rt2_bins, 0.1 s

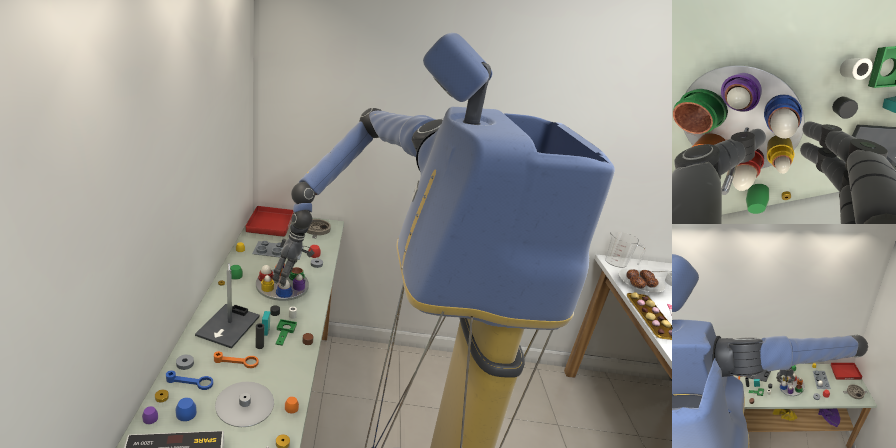R 542 -463 867, 23 5 -97, 28 95 11, 46, tips 0 -35 176, 15 33 178, -15 33 178. Base. Camera 406 1218 1979, -3 -89 -46, -100 -1 8

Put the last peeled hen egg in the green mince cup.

0 121 119 141 128 128 128 178 128 128 128 128 128 128 128 128 128 128 128 128
